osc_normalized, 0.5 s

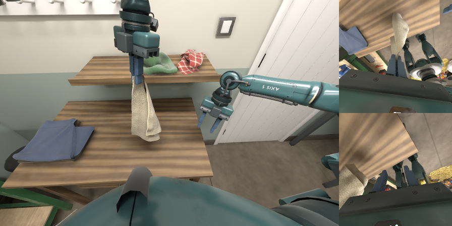R 399 -232 982, -17 30 -94, -58 -80 -15, 46. L 447 12 1211, -11 18 -98, -73 -68 -4, 3. Base. Head -12 46. Camera 108 -16 1403, 68 -14 -72, -20 -98 0

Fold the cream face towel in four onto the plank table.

[0.016, -0.024, -0.013, -0.310, -0.268, 0.410, 0.17, 0.022, 0.002, 0.005, -0.066, -0.051, 0.445, 0.99, 0.000, 0.000, 0.000, 0.000, 0.000]
